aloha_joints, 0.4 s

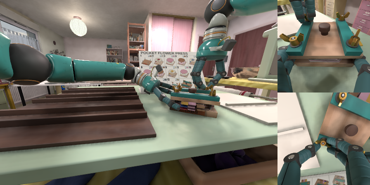R joints 114 69 -73 98 98 -92 -37, 542 -206 876, 0 0 -100, -2 100 0, 13, tips 0 -16 146, 12 15 147, -12 14 147. L joints 93 36 -59 69 -49 63 -172, 529 -106 823, -31 -85 -42, -93 37 -7, 117, tips 0 68 146, 12 -67 146, -12 -65 147. Torso joints 353. Base. Camera 184 9 925, 97 9 -23, 9 -100 0
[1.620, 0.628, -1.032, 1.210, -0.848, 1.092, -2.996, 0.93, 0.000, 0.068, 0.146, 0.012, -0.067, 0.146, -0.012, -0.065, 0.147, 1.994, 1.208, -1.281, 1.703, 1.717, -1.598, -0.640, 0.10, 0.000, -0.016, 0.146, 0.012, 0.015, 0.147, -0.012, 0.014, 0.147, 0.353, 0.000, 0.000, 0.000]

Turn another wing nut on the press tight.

[1.616, 0.628, -1.033, 1.210, -0.852, 1.089, -3.003, 0.81, 0.000, 0.038, 0.149, 0.012, -0.056, 0.148, -0.012, -0.034, 0.151, 1.992, 1.213, -1.279, 1.704, 1.717, -1.599, -0.354, 0.00, 0.000, 0.005, 0.135, 0.012, -0.001, 0.140, -0.012, -0.002, 0.140, 0.353, 0.000, 0.000, 0.000]
